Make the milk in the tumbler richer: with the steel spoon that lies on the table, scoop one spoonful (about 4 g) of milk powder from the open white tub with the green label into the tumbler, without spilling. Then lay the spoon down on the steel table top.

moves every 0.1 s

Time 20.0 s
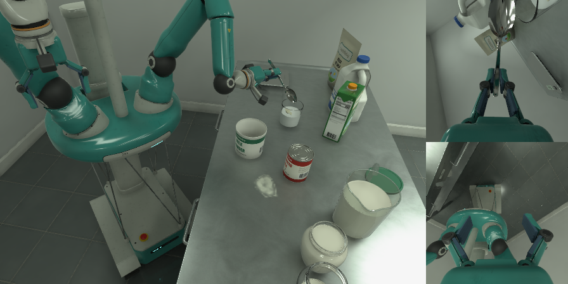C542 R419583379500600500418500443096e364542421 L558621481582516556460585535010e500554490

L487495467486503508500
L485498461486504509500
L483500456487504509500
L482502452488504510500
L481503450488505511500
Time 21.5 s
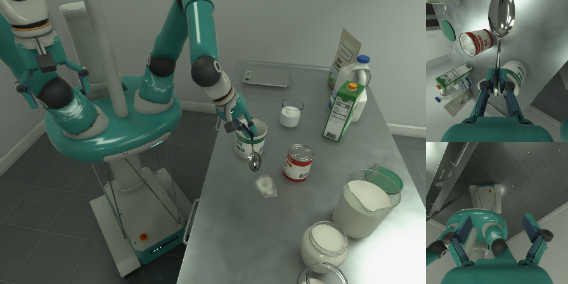C542 R419583379500600500418500443096e364542421 L529628405552585505415552509010e487553469

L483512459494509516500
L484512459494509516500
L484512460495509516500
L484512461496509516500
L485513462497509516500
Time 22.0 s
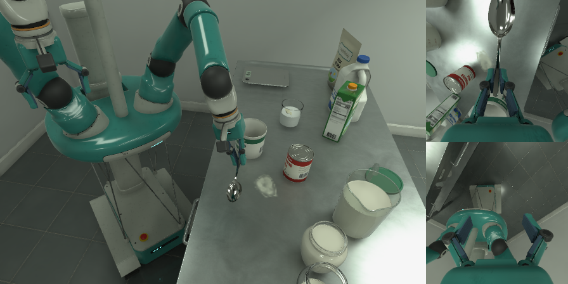C542 R419583379500600500418500443096e364542421 L519635382525596491406526521010e488561457

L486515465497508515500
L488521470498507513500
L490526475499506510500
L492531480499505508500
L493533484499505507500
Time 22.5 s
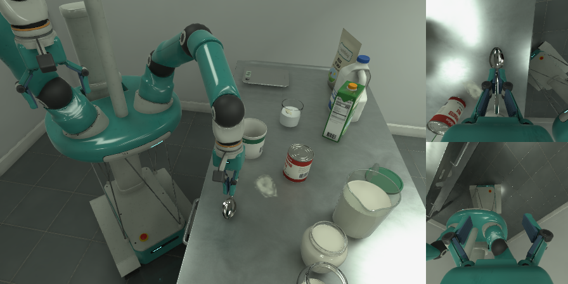C542 R419583379500600500418500443096e364542421 L514646369505599487405509531004e490576444

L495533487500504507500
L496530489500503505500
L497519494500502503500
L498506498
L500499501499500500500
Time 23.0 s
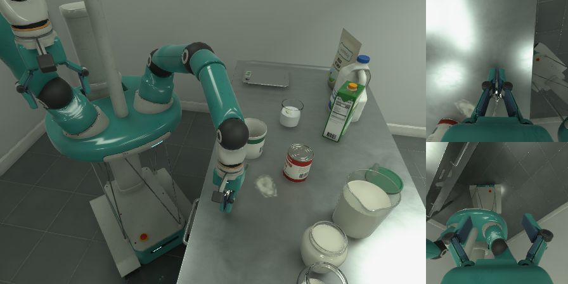C542 R419583379500600500418500443096e364542421 L512659364496599487407501536003e491587438

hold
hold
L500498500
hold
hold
